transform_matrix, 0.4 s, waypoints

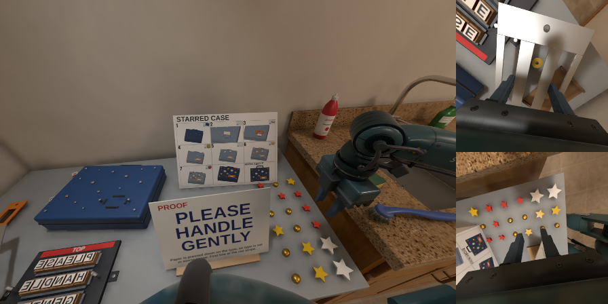R 303 -291 194, 0 0 -100, -100 1 0, 35. L 328 612 84, 0 0 -100, -49 87 0, 67. Base. Camera 114 -13 547, 77 -12 -62, -16 -99 0
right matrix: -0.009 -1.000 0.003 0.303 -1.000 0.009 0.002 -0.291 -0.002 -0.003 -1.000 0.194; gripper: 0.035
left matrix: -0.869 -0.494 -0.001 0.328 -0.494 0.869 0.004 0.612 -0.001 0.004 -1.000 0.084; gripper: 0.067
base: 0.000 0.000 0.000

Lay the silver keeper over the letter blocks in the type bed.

right matrix: -0.010 -1.000 0.002 0.302 -1.000 0.010 0.003 -0.291 -0.003 -0.002 -1.000 0.194
left matrix: -0.554 -0.833 -0.001 0.316 -0.833 0.554 -0.007 0.533 0.007 -0.003 -1.000 0.086; gripper: 0.057
